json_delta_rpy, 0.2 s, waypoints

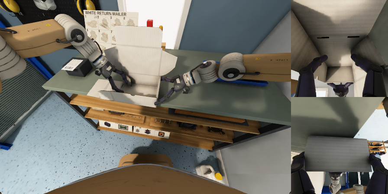R 445 -60 51, 10 80 -59, -99 13 2, 126, tips 0 -87 137, 0 81 140. L 485 118 49, -10 -52 -85, 98 -18 -1, 62, tips 0 39 145, 0 -40 146. Base. Head 0 52. Camera 106 -1 433, 62 0 -79, 0 -100 0

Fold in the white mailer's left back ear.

{"right": {"position": {"x": -0.7, "y": 0.2, "z": 0.3}, "rotation": {"roll": 0.0, "pitch": 0.0, "yaw": 0.2}, "thumb": {"thumb_x": 0.0, "thumb_y": 21.8, "thumb_z": 9.3}, "index": {"index_x": 0.0, "index_y": -40.5, "index_z": 8.7}}, "left": {"position": {"x": 10.5, "y": -14.1, "z": 0.7}, "rotation": {"roll": -0.4, "pitch": -0.4, "yaw": 0.0}, "grip": 0.50, "thumb": {"thumb_x": 0.0, "thumb_y": 0.1, "thumb_z": 0.0}, "index": {"index_x": 0.0, "index_y": 0.1, "index_z": 0.5}}, "base": {"forward": 0.1, "left": 0.1, "turn_left": 0.0}}
